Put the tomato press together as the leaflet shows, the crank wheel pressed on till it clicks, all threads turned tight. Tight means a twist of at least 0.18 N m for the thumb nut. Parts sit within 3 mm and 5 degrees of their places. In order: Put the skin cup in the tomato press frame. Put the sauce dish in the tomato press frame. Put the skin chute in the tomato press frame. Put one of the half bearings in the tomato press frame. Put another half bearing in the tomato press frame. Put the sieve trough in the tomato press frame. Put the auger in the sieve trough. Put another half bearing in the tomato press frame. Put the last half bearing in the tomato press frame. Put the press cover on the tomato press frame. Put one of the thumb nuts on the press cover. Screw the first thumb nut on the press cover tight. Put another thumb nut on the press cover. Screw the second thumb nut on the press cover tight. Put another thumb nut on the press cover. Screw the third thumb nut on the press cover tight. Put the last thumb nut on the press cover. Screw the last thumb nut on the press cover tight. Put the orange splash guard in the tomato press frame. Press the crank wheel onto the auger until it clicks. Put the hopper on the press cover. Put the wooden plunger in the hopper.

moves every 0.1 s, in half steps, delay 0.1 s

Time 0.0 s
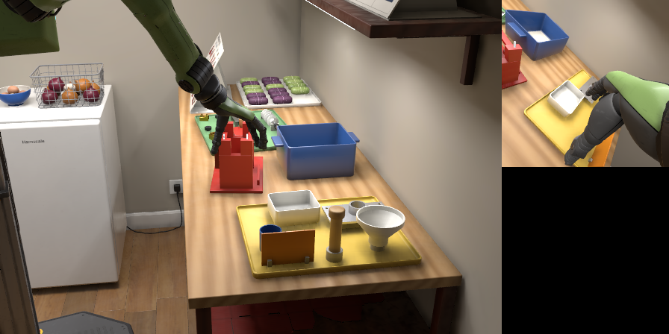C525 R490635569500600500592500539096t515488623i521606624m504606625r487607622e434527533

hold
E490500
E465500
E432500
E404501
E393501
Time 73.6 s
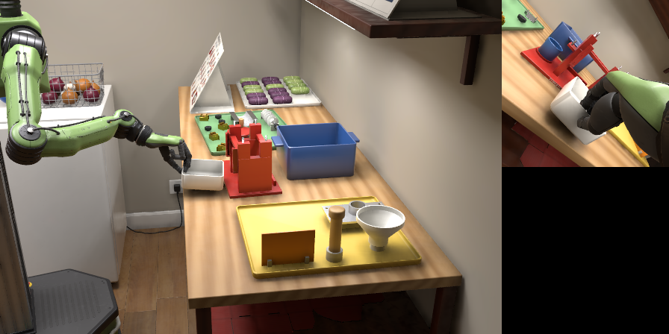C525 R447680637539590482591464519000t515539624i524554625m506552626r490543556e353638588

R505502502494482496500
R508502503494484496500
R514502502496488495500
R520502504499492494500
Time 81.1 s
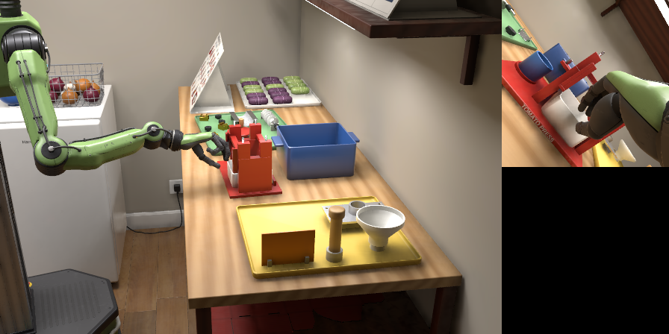C525 R475675642564576485574445538019t515530624i524564625m506564625r490540566e361655605

R479440468497508503500t500481500i500518500m500518500
R470426467497510503500
R461414476495510502500
R455408487495512502500
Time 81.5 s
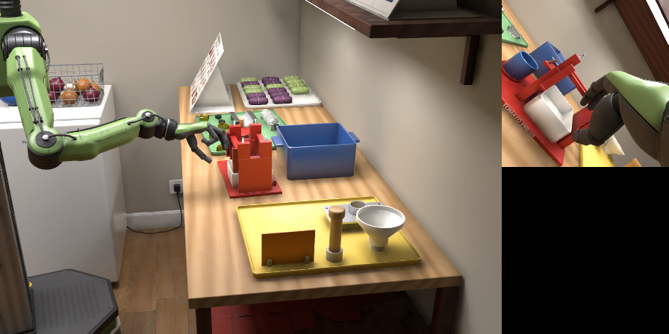C525 R470663635561577480578447534053t515513625i524581625m506581625r490540566e362638591

R447410504494510501500
R440416518494508501500e529350456
R438432528496506500500e529362476
R444448527497506499500e532376492
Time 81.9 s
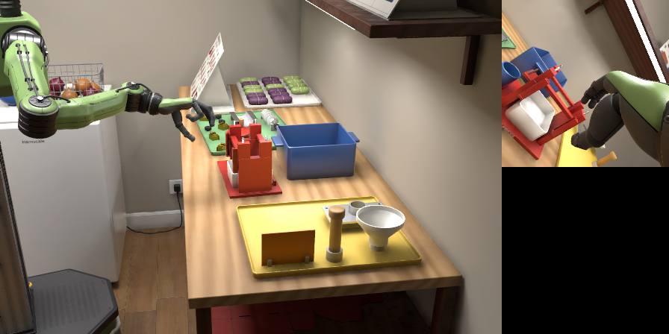C525 R459644637559576473580449532056t515511624i524582625m506582625r490540566e368609582

R466472517e522416501
Re512460501
R499500498
hold
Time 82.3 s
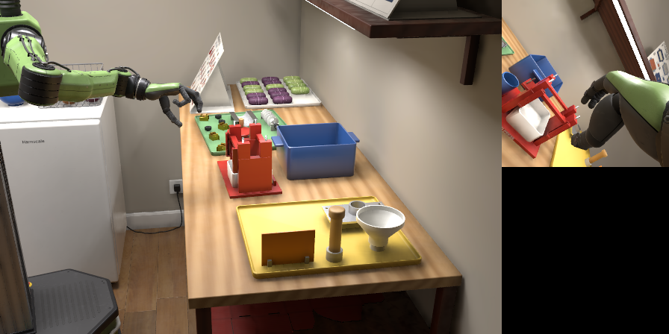C525 R453639640559575471580449530056t515511624i524582625m506582625r490540566e371598582

hold
hold
hold
Re497510499
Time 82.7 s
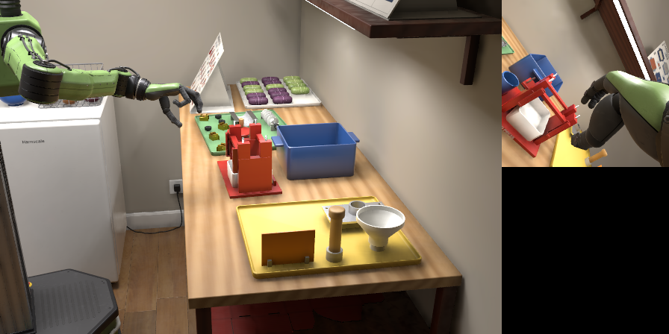C525 R453639640559575471580449530056t515511624i524582625m506582625r490540566e371597582

R500502500
hold
hold
hold
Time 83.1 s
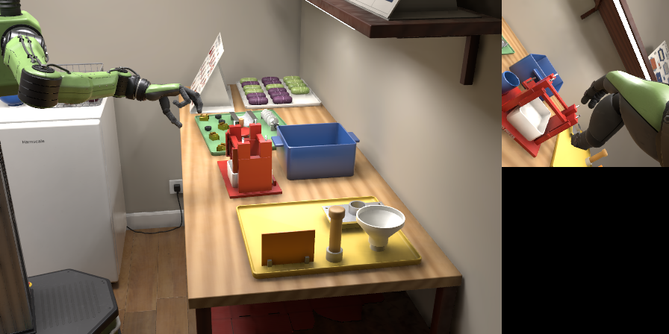C525 R453639640559575471580449530056t515511624i524582625m506582625r490540566e370600581

R501494502e503488501
R500484500e503478501
R498468501e500466500
R498454501e505442502
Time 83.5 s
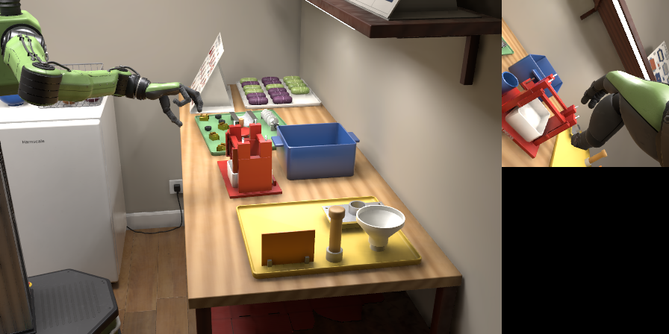C525 R453637640559575471580449530056t515511624i524582625m506582625r490540566e371595582

R498444501e513412505
R500444500e511416506
R500448500e506434504
R500452500e503450501
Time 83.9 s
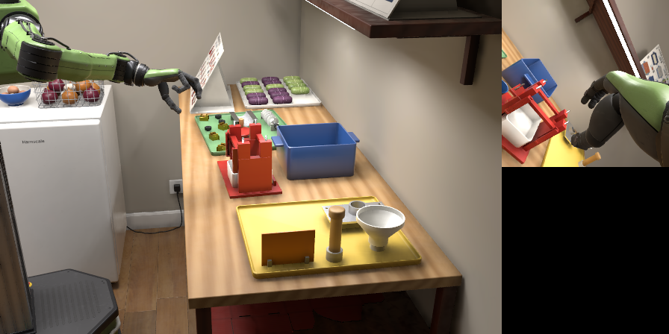C525 R453624640559575471580448530056t515511624i524582625m506582625r490540566e372579582

R499452498e500454500
R499456498e495470498
R498468501e483512492
R498484501e486522493
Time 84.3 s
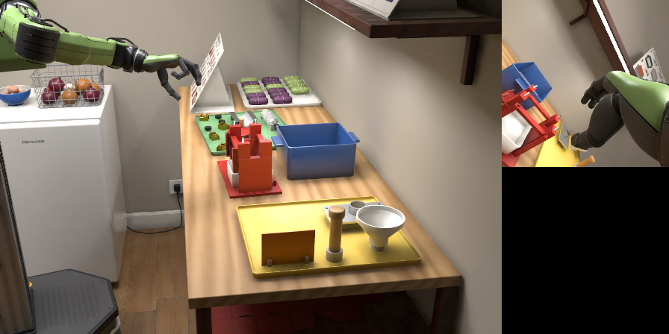C525 R453616640559575471580449530056t515511624i524582625m506582625r490540566e371574582

Re495510498
R502500499
hold
hold
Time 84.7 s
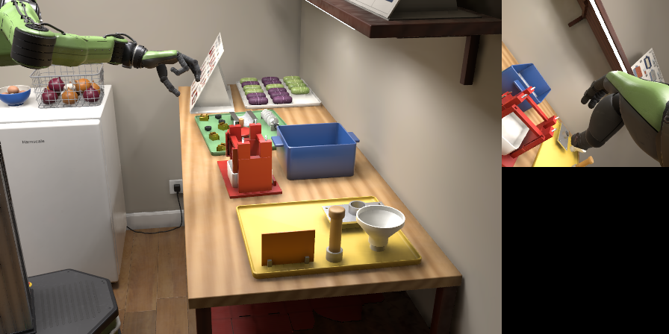C525 R453615640559575471580449530056t515511624i524582625m506582625r490540566e370575582

hold
B504500495
B513500483
B525499467
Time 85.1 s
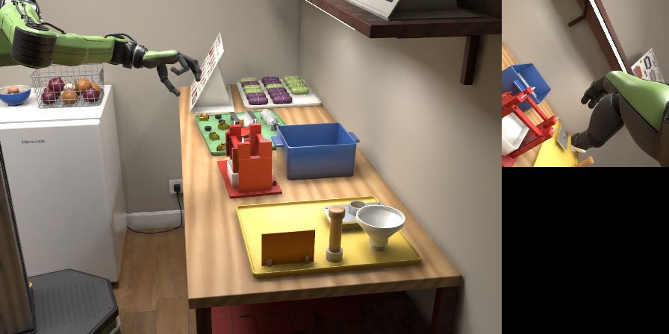C525 R453615639559575471580448530056t515511624i524582625m506582625r490540566e370575581

B536498452
B545498442
R503502498 B552497435
Re500498500 B557496427
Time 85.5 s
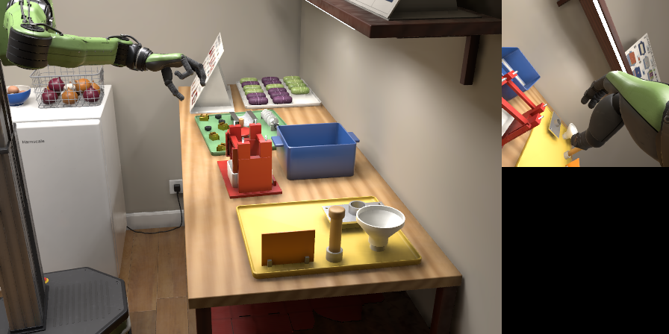C525 R460615623554575462584449518056t515511624i524582625m506582625r490540566e369575577

Re503494501 B558496424
R500500497500500500500e507490500 B557496427
Re506490500 B554496431
Re503494500 B550497436
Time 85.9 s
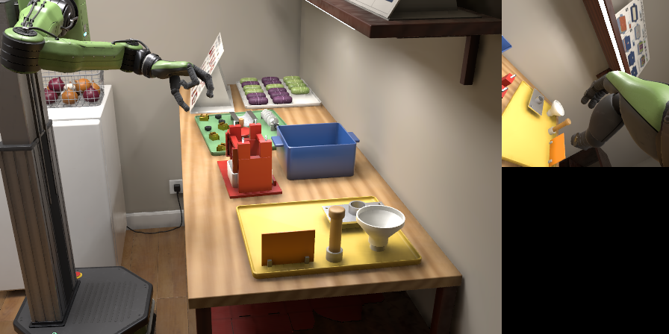C525 R464615596544575451586449499056t515511624i524582625m506582625r490540566e365575571

Re500500500 B542498447
Re500500500 B532498459
R496498502e503500500 B522499472
Re503502500 B510499488
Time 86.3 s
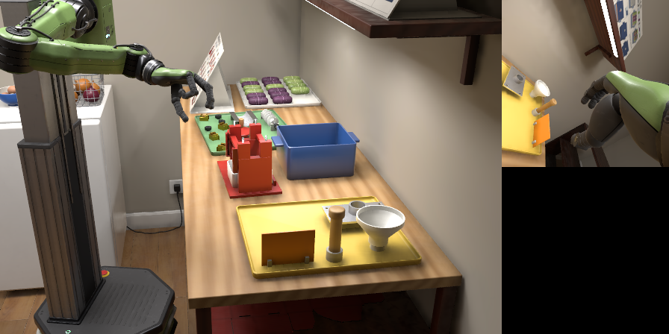C525 R464616577536576445585449486056t515511624i524582625m506582625r490540566e363575568

R497496505 B502499500
B499499507
B500499513
B500499520
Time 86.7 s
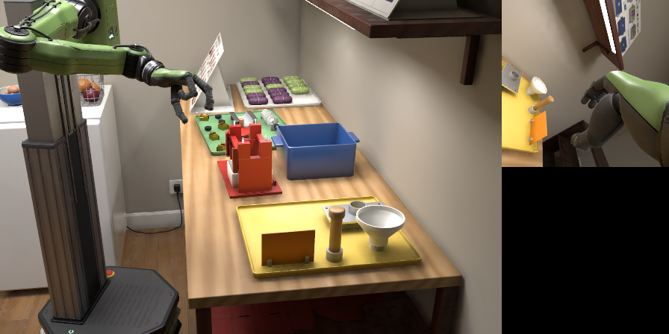C525 R465615578537575446585449486056t515511624i524582625m506582625r490540566e366574568

B500499527
R503502502500498500500 B500499534
R500500503 B500499539
B500499545
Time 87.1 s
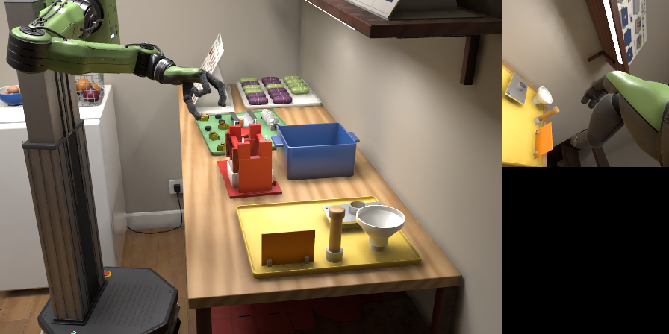C525 R476615588542575449586449494056t515511624i524582625m506582625r490540566e378576570

B500499550
B500499556
B500499561
B501499566
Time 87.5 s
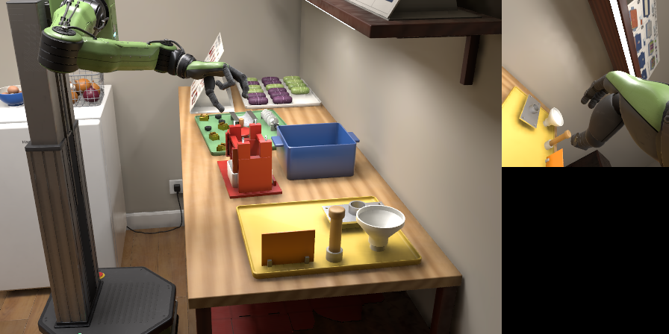C525 R491615606549575456586449507056t515511624i524582625m506582625r490540566e398575574

R500498503 B501499569
B500499574
B500499577
B501499580
